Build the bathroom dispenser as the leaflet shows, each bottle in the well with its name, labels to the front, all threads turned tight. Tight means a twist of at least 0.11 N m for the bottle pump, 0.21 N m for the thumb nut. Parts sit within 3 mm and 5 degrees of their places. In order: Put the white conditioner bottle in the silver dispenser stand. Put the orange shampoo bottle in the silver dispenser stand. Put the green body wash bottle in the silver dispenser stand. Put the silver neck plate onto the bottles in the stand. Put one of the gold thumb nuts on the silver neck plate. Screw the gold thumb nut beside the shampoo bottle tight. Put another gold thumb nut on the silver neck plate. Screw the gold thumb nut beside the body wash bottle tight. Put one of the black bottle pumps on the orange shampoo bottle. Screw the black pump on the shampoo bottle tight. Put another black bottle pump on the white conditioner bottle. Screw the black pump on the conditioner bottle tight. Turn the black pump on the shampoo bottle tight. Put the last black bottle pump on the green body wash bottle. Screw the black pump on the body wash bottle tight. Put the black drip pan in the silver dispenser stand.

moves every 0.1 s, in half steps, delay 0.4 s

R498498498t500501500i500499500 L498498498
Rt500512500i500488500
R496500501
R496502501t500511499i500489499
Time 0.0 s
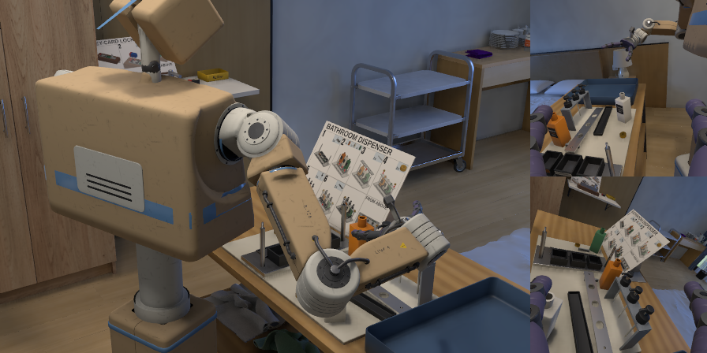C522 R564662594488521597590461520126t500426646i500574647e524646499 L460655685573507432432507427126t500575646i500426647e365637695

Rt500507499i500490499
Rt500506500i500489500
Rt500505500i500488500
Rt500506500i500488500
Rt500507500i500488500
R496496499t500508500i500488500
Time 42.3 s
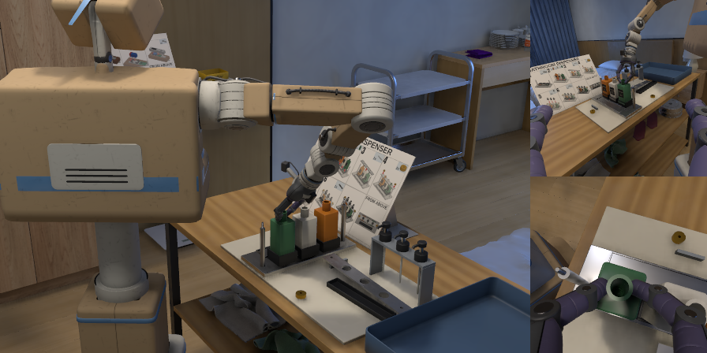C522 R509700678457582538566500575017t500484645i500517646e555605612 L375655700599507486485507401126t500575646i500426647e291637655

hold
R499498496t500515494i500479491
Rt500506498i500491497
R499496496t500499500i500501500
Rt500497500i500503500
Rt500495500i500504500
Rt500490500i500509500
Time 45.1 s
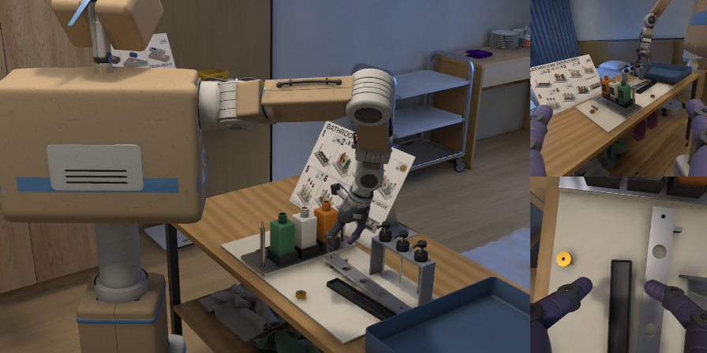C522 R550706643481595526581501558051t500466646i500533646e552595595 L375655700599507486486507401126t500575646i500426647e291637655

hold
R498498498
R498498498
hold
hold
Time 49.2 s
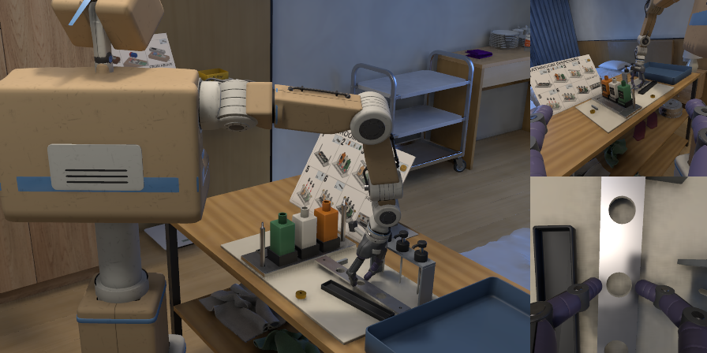C522 R560731648482596523578500563028t500478645i500522646e555611616 L375655700599507486485507401126t500575646i500426647e291638655

Rt500506499
Rt500503500
Rt500512495i500482494
Rt500523488i500465484
Rt500532481i500454473
hold
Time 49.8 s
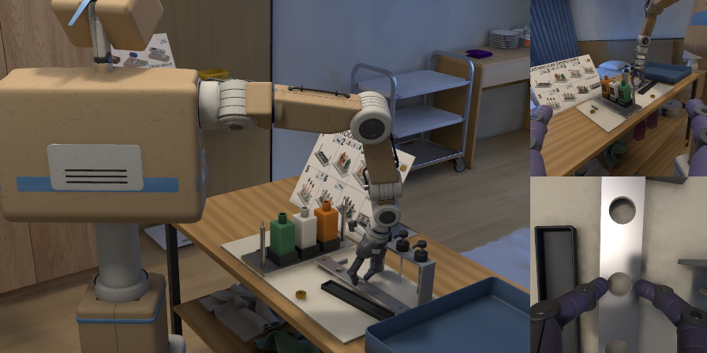C522 R560731648482596522578500563024t500482646i500523646e555611616 L374655700599507486485507401126t500575646i500426647e291638655

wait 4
R500498500
R498492498502498500500
R495484497502494500500
R490476492500486500500t500529484i500457476
R485470489498478498500t500524488i500464482
R478470484498472498500t500518492i500472488
R474476485500466500500t500520491i500469487
R468484487500464500500t500523489i500465483
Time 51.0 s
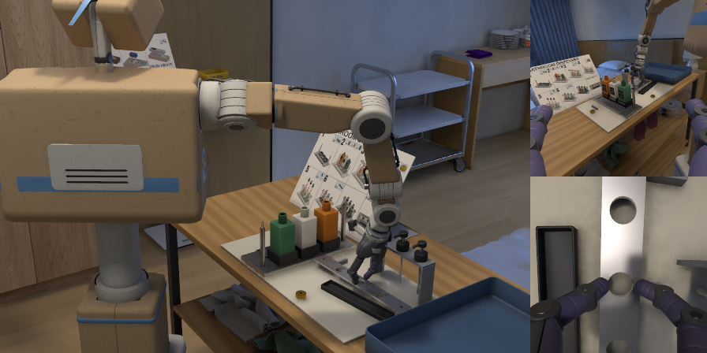C522 R559729648481596523576500565024t500483646i500524647e555609614 L375655700599507486485507401126t500575646i500426647e291638655

R462488488498464498500t500526487i500461480
R456488494498464498500t500529484i500457476
R448488497500462498500t500531482i500454472
R439482503500462498500
R435472510500464498500
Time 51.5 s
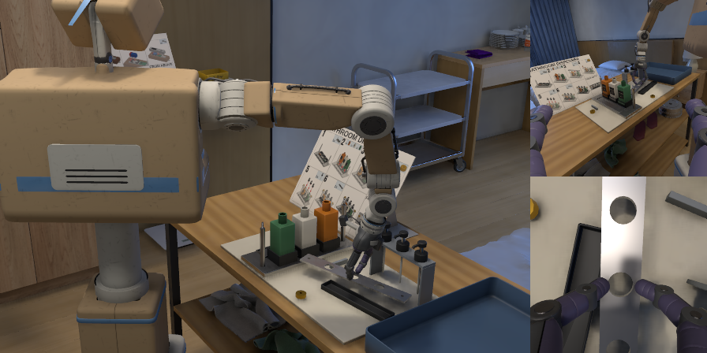C522 R553724644477596516555500584024t500483646i500524647e555606610 L375655700599507486485507401126t500575646i500426647e291638655

R432458517498464500500
R429444522498464500500
R431432530500466500500
R432422536500466500500
R436418543500468498500
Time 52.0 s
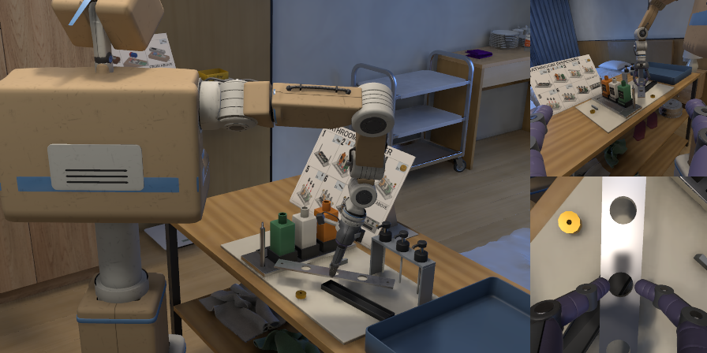C522 R539720645475597507524500597024t500483646i500524647e555605610 L375655700599507486485507401126t500575646i500426647e291638655

R441416550500472498500
R452424560500476500500
R458430571498478500500
R472444584498480500500
R487462589500482500500
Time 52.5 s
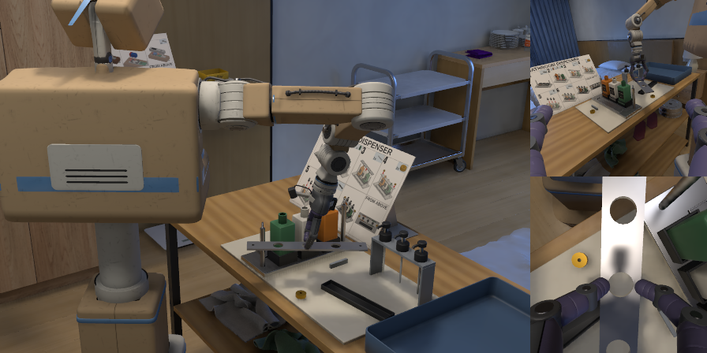C522 R522702655476597499494500600024t500483646i500524647e555604614 L375655700599507486485507401126t500575646i500426647e291638655

R505478585500480500500e479504589
R517490576500474500500e476494583
R528498561500470500500e475490571
R532506544500470500500e476494559
R532510532502472500500e479492546
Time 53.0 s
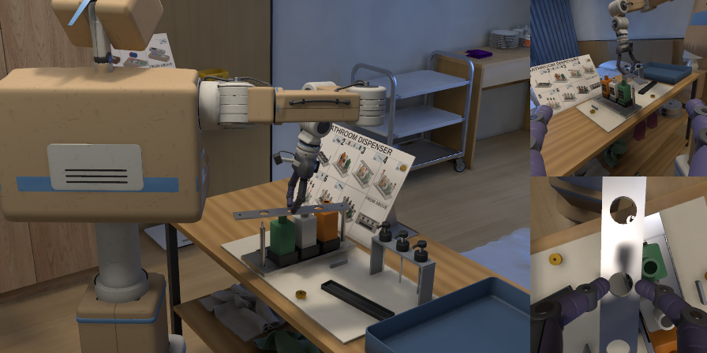C522 R515688675476597494475500597024t500483646i500524647e552608634 L375655701599507486485507401126t500575646i500426647e291638655

R525514519502476498500e481490535
R519512510502482498500
R511506504502490498500
R504502499
hold
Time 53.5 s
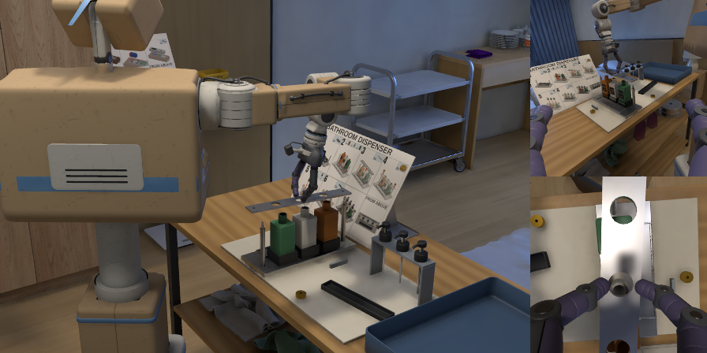C522 R523689688478597487451500587024t500483646i500524647e547606648 L374655700599507486486507401126t500575646i500426647e291637655

hold
R498496498
hold
R497500497502500500500
R499504494504500501500e503496493
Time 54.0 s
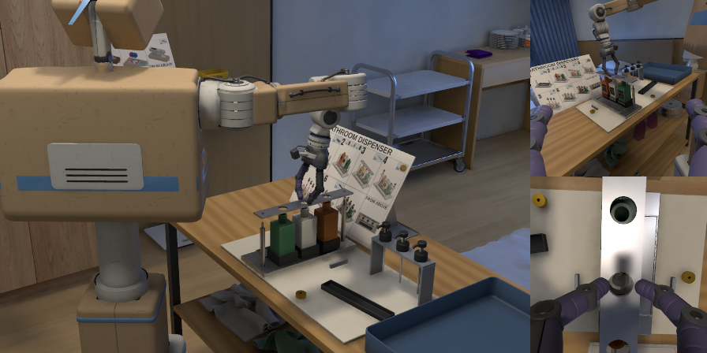C522 R525691689480597487445500584024t500483646i500524647e546606649 L374655700599507486485507401126t500575646i500426647e291637655

R498508492e503496497
R499508494e498496502
R497508497
R498506500
R500508498
R499508496
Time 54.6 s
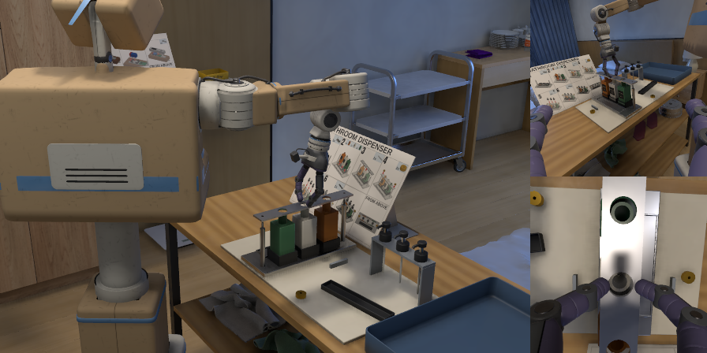C522 R525694689479597488445499584024t500483646i500524647e547605648 L375655700599507486485507401126t500575646i500426647e291638655

R499508496
R498508498
R498508498
R498508498
R500508498
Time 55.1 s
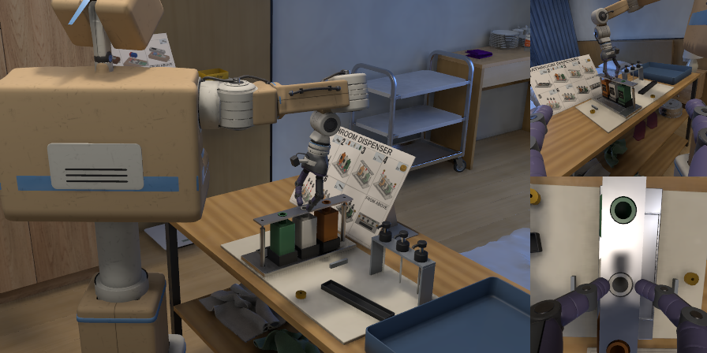C522 R525697689479597488445498584024t500483646i500524647e546606648 L375655700599507486485507401126t500575646i500426647e291637655

R500506498
R498506498
R498508498
hold
R498496498
